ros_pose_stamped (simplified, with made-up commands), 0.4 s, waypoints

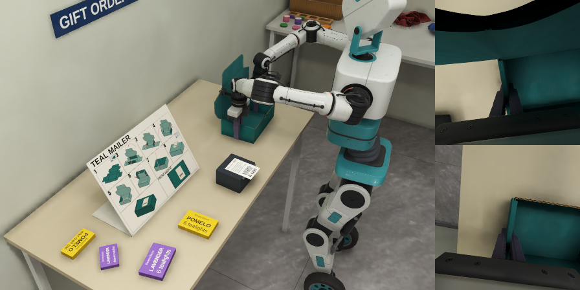R 502 -104 23, 3 0 -100, 6 100 0, 9. L 507 131 19, 1 0 -100, -7 -100 0, 9. Base. Camera -18 1540 1135, 32 -72 -62, -91 -41 0
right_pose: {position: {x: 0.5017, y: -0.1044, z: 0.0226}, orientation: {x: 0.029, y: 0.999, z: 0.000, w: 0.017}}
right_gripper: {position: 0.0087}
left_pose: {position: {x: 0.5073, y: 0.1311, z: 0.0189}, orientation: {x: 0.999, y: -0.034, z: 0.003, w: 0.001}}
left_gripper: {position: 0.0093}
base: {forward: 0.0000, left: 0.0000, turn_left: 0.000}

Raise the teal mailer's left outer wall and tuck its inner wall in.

right_pose: {position: {x: 0.4909, y: -0.1026, z: 0.0216}, orientation: {x: 0.034, y: 0.999, z: -0.002, w: 0.013}}
right_gripper: {position: 0.0237}
left_pose: {position: {x: 0.5059, y: 0.1301, z: 0.0258}, orientation: {x: 0.999, y: -0.034, z: -0.002, w: -0.001}}
left_gripper: {position: 0.0243}
